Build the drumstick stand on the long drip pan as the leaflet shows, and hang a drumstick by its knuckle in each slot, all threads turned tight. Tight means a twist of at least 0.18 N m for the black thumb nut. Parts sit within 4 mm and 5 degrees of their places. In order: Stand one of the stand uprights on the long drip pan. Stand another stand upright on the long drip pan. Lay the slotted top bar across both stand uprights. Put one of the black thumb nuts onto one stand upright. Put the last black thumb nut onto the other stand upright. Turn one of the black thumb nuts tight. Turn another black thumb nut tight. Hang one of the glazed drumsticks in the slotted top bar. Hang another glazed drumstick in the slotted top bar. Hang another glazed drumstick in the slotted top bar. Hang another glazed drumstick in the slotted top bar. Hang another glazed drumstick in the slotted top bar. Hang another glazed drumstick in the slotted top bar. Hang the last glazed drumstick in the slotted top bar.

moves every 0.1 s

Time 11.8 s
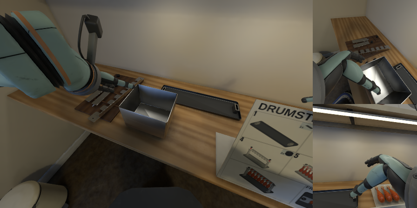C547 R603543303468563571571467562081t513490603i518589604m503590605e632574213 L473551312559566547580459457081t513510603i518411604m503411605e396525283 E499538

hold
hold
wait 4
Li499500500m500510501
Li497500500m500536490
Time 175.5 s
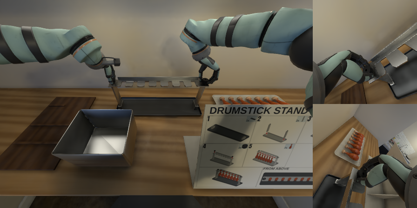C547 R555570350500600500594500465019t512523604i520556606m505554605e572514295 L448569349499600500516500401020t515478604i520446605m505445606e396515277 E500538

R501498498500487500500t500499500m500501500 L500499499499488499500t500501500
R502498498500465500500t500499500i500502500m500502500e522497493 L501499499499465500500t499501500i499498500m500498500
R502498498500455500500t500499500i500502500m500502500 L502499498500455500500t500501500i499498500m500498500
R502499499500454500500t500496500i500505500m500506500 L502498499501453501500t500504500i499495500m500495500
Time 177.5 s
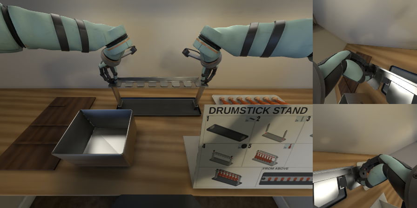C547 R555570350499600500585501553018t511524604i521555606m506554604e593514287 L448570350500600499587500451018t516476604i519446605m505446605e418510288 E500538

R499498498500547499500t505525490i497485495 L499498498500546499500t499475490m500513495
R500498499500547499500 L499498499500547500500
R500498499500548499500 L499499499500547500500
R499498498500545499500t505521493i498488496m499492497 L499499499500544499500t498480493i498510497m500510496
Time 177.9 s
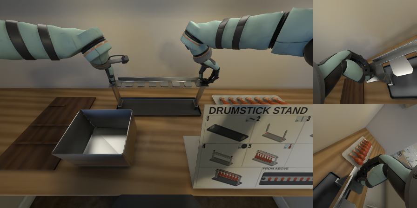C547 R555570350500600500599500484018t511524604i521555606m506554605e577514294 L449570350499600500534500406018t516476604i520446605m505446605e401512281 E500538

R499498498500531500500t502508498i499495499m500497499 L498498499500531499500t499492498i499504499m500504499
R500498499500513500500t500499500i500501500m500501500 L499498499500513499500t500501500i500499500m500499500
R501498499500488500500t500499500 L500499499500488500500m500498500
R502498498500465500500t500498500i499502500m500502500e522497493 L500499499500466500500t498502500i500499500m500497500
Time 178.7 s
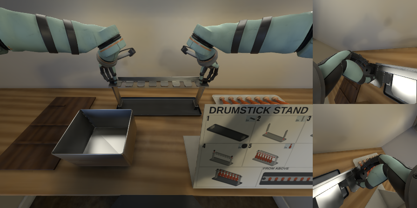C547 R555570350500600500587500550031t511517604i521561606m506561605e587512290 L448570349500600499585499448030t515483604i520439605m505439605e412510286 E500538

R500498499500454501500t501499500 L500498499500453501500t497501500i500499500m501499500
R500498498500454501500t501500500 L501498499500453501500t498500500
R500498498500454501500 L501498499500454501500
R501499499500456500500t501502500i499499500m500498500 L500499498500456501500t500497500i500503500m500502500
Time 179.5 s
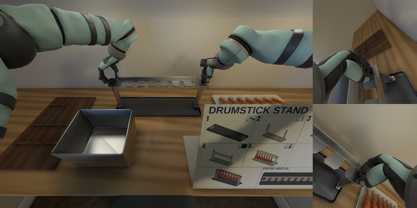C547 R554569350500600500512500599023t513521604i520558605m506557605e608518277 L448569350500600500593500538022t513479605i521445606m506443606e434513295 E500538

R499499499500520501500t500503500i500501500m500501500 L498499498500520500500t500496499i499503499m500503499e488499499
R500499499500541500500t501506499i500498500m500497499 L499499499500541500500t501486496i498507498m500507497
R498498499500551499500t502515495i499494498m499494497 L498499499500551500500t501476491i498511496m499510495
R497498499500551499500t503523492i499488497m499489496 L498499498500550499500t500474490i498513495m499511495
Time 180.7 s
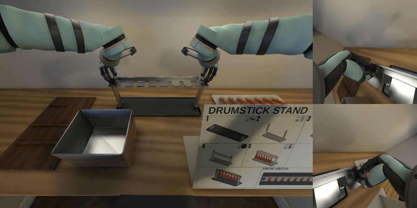C547 R554570350500600500589501546018t511524604i520556605m505554605e589513288 L448570350499600500584500445018t519476604i520445606m505446605e415509287 E500538

R498498498500524500500 L498499498500524500500t491475490
hold
Lt489475490m500510496
L500498499
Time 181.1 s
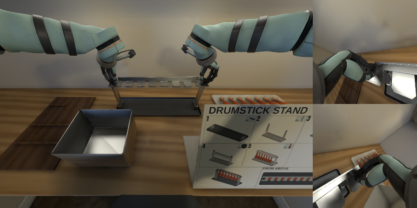C547 R554570350499600500594501533018t512524604i520556605m505553605e585512290 L448570350499600500576500435018t519476604i520445606m505446605e411510285 E500538

hold
R499498499501503500500 L499498498500504499500t488475489
R500498499500513500500e490505507 L499498498500514499500
R500498499500522500500 L499499499500523500500
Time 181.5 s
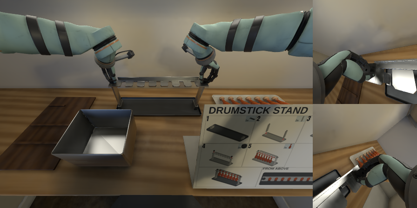C547 R554570350499600500598501521018t512524604i520556605m505553605e583513291 L448570350500600500566500425018t518477604i520445606m505446605e408510284 E500538

R499498500500517499500 L499498499500517500500
L499498498500507500500
hold
R501498498
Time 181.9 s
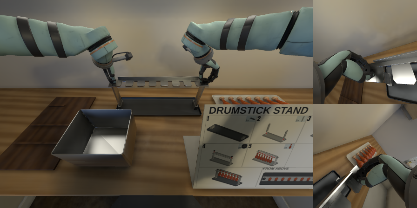C547 R554570350500600500599500511018t512524604i520556605m505553605e580513292 L448570350500600500559500419018t518476604i519445606m505446605e405511283 E500538

Rt507525490
R500498499501502500500
R500498499500511500500 L499498498500498500500
R501498499500519500500 L499498498500494500500
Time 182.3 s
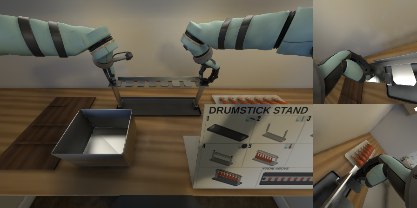C547 R554570350500600500600500504018t512524604i520556605m505553605e579513293 L448570350500600500560500420018t518476604i519445606m505446605e406511283 E500538

R500498499500514500500
Lt488475489i499514495m500510496
hold
R501498499501501500500
hold
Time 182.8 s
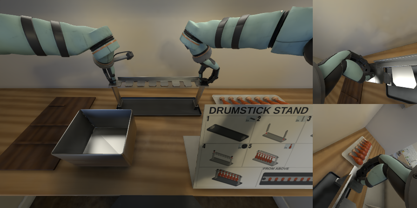C547 R554570350500600500600500492018t512524604i520556605m505553605e576513294 L448570349500600500564500423018t517477604i521446606m505446605e407510283 E500538

hold
R501498499500511500500 Li498513496
R501498499500520500500
R501498499500515500500
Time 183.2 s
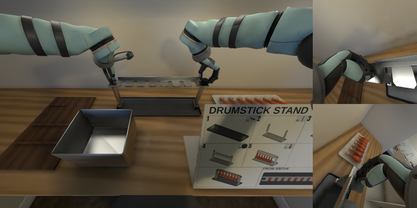C547 R554570350500600500597500477018t511524604i520556605m505553605e573514295 L449570349500600500564500423018t517477604i521446606m505446605e407510283 E500538

R501498499
hold
Rt509526490i498487496
R501498499500502500500 L499499498500503500500
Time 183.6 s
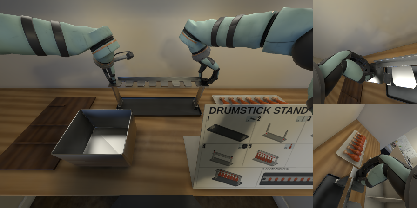C547 R554570350500600500596500473018t511524604i520556605m505553605e573514295 L449570349500600500563500423018t517477604i521446606m505446605e407510283 E500538

R501498499500513500500 L499499499500515500500
R501498499500523500500 L499498498500526500500
R501498499500517500500 L498498498500520499500
R501498498 Lt493476490i498515495m500508497
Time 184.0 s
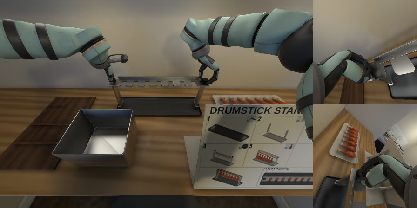C547 R555569350500600500588500452018t511524604i520556605m505553605e569516297 L448570349500600500542500409016t508475603i521444606m506448605e402512280 E500538

L502499499500502500500
L503498498t501481493i497518494m499508497
Rt510525489i497486495m499489495 Lt514485496m499510496
Lm499509496
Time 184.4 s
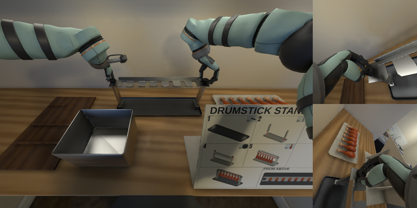C547 R555569350500600500588500452018t512525604i520557605m505554605e569516297 L448570350500600500542500409000t501459598i522449605m505453603e401512280 E500538

Rt509521492i498487496m499490495 Lt512490497i496514495m499508496
R501498499501498500500t503509498i499494499m500496499 L505498498500498500500t510496500i497510497m499504498
R502498499501496500500t499499500i500499500m501500500 L505499498500496500500t510510504i499499499m500493501
R502498498500497500500t499498500i500501500m501501500 L504499498500496500500t509522506i500490500m501485502
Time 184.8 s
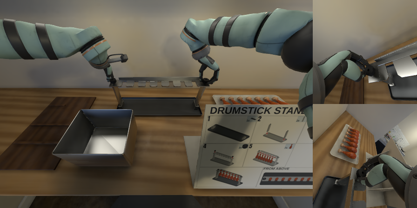C547 R555569350500600501589500455020t512524604i520558606m505555606e570515296 L448570350500600500545500411000t501460598i521448606m505452604e402512280 E500538

R502499498500497500500t500498500m501502500 Lt508525506i501488500m501484502
R502499499500482501500t500498500i500502500m500502500 Lt510527505i499489500
R502499499500463501500t500495500i500503499m500504499e523496493 L506499498t513528504i499495500m500495500
R503499499500453500500t501493500i499505499m500505499 L507496497500500501500t515529504e502503504
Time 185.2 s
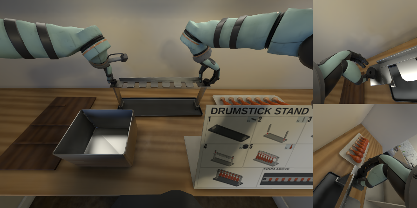C547 R555570350500600500598500482027t511522604i521562606m505560606e576514294 L448569350501600500546500411022t502472601i520437605m506437605e403512280 E500538

R503499499500449500500i499504499m500504499 L507491497t517528503
R502498499500449501500t501497500i499499499m501502499 L506486498t520522501
R500498499500450501500t501502501i499500500m501501500 L504483498t521516500
R498498499500463500500t501505500i501499500 L504483498t521513499
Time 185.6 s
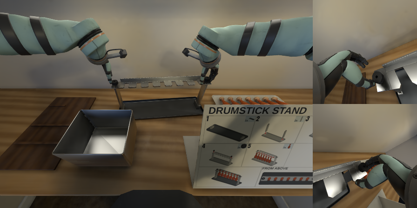C547 R555570351500600500580500560040t513518605i518576605m505565605e591513288 L448564350500600500545500411048t517497604i520436605m505437605e401511280 E500538

R497498499501481500500i501498500m500500501 L504483499t520507499
R497498500501492501500t500505500i502498501m500501501 L499490500t495490501
Rm500501500 Lt488486501
Lt488487501
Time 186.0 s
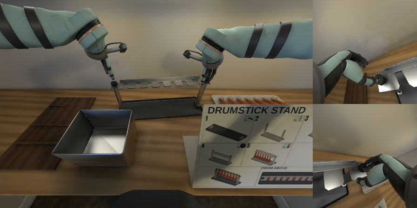C547 R555570351500600500573500568036t513522605i520578605m504565606e594514286 L448561350500600500546500411044t520493605i520436605m505437605e402510280 E500538

Rt500503500i500499500 Lt493492500
R497499500500505500500t500503500i500499500
R497499500500512500500t500503500
R497499500500511500500t500501499i500498500m501499499
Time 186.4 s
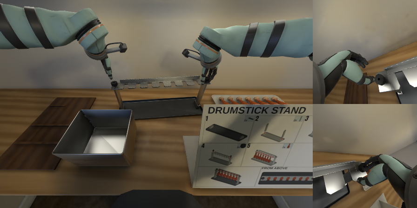C547 R555570351500600500581500559035t510524605i520578605m505566605e592513288 L448561350500600500546500411036t513485605i520436605m505437605e402510280 E500538

Rt503510497i499493501m501494499
Rt505519493i499488501m500489498
R499498499t506525490i499484500m500486496
hold
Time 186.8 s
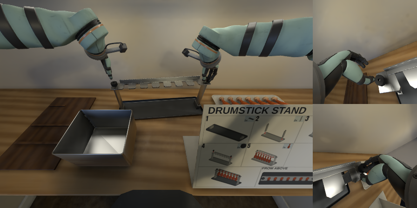C547 R555570351500600500582500557019t512536601i520575606m504561604e591513288 L448561350500600500546500411036t513485605i520436605m505437605e402510280 E500538

Rt503513494i499486499m501490497
Ri498486499m501491498 L498499499
L498499499
Rt502509496i498485499m500491497
Rt502510496m500491497 L498499499
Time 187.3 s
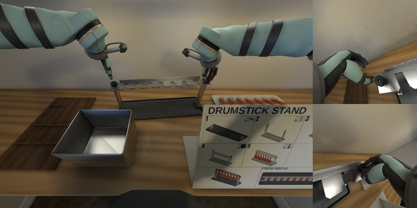C547 R555570351500600500582500557012t513541599i521573606m505558604e591513288 L448561350500600500546500411036t513485605i520436605m505437605e402510280 E500538

Rt502510495
Rt502511495i498484499m501491497
Rt501506497i499490500m500494498
Rt500501500i500498500m500499500
Rt500499500i500501500m500501500
Rt500498500i500501500m500501500
Rt500497500i500501500m500501499
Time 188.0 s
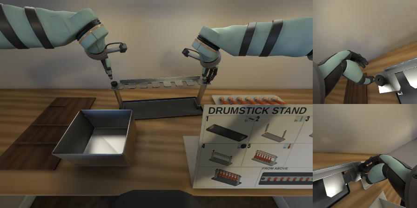C547 R555570351500600500582500557015t513540600i521576605m504560605e591513288 L448561350500600500546500411036t513485605i520436605m505437605e402510280 E500538

Rt500496500i500501500m500501499
Rt500485503i499506500m501507500
Rt499475505i499509500m502511501
Rt499475504m502512501
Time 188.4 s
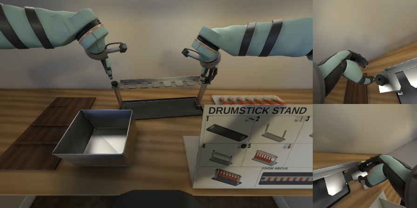C547 R555570351500600500582500557041t513523604i520585605m504568605e591513288 L448561350500600500546500411036t513485605i520436605m505437605e402510280 E500538

Rt500482502i499502500m502511501
Rt500490500i500497500m502507500
Ri500496500m502504500
Rt500497500i500495500m500498500
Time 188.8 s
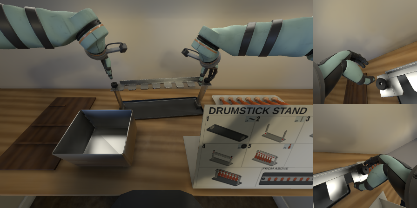C547 R555570351500600500582500558057t512510604i520583605m506576605e591513288 L448562350500600500546500411036t513485605i520436605m505437605e402510280 E500538

Ri500495500m499495500
Ri500495500
Ri500496500m500496500
Ri500496500m500496500
Ri500496500m500496500
Ri500495500m500496500
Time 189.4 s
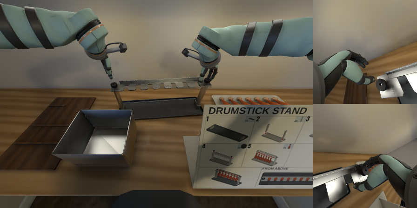C547 R555570351499600500582500558053t512508604i520575605m505573606e591513288 L448561350500600500546500411036t513485605i520436605m505437605e402510280 E500538

Ri500496500m500496499
Ri500497500m500495499
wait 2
R500498499500498500500 L501499496500499500500
R502498500500496500500 L503501492500497500500
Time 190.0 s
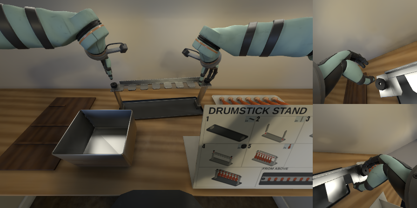C547 R555570351500600500580500559050t512508604i520571605m505571605e592513287 L449562349500600500547500412036t513485605i520436605m505437605e402510280 E500538

R505498501500492500500m500495500e508507499 L505503486500494500500
R508498502500488500500 L507505482500492500500
R509499502500486500500m500498500 L508506484500493500500
R507498502500484500500t500503500i500498500m500497500 L506508488500496500500
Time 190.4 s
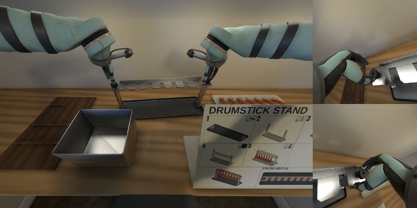C547 R558569352500600500568500573048t513508604i520571605m505567605e597515285 L452564343500600500556500417036t513485605i520436605m505437605e404508280 E500538

R503499500500483500500t500505500i500495500m500497500 L503510493499498500500
R500499499501482500500t500505500 L500510498
R500498499501481500500t500505500i500495500 L499508499
R500498499500482500500i500499500m500498500 L500505499
